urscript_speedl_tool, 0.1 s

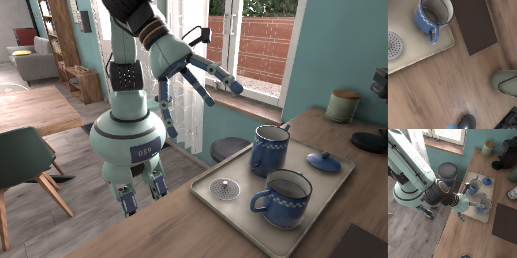R 23 164 400, 58 76 -29, -18 -22 -96, 142, tips 0 -82 147, 71 41 147, -71 41 147. Base. Camera 463, 0 47 88, 100 -1 0

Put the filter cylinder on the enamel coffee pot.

speedl(in_tool([0.084, -0.007, 0.101, -0.15, -0.40, 0.47]), a=5)
rq_move(0)
set_thumb([0.000, 0.000, 0.000])
set_index([0.000, 0.000, 0.000])
set_middle([0.000, 0.000, 0.000])
set_base([0.000, 0.000, 0.00])
